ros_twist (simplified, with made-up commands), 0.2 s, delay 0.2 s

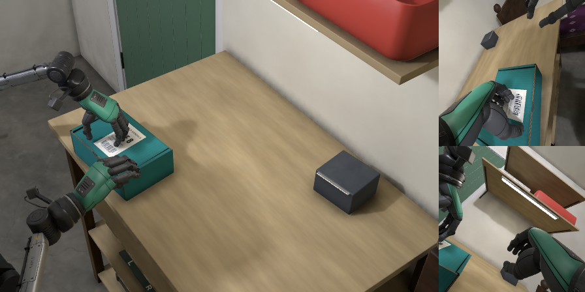R 420 -196 973, 88 0 -48, 48 1 88, 22, tips 15 29 125, 21 65 126, 4 65 125, -12 66 122, -28 68 109. L 486 8 903, -7 10 -99, -63 77 12, 57, tips 15 -11 125, 21 -83 125, 4 -83 126, -12 -83 122, -28 -85 109. Base. Camera -83 -1066 1978, 49 54 -68, 74 -67 0

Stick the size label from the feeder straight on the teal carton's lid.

right_twist: {linear: {x: 0.000, y: 0.000, z: 0.000}, angular: {x: 0.00, y: 0.00, z: 0.00}}
right_gripper: {position: 0.022}
right_thumb: {thumb_x: 0.000, thumb_y: 0.000, thumb_z: 0.000}
right_index: {index_x: 0.000, index_y: 0.000, index_z: 0.000}
right_middle: {middle_x: 0.000, middle_y: 0.000, middle_z: 0.000}
right_ring: {ring_x: 0.000, ring_y: 0.000, ring_z: 0.000}
right_little: {little_x: 0.000, little_y: 0.000, little_z: 0.000}
left_twist: {linear: {x: -0.014, y: -0.001, z: -0.002}, angular: {x: 0.00, y: 0.00, z: 0.00}}
left_gripper: {position: 0.057}
left_thumb: {thumb_x: 0.000, thumb_y: 0.000, thumb_z: 0.000}
left_index: {index_x: 0.000, index_y: 0.000, index_z: 0.000}
left_middle: {middle_x: 0.000, middle_y: 0.000, middle_z: 0.000}
left_ring: {ring_x: 0.000, ring_y: 0.000, ring_z: 0.000}
left_little: {little_x: 0.000, little_y: 0.000, little_z: 0.000}
cmd_vel: {linear: {x: 0.000, y: 0.000}, angular: {z: 0.00}}
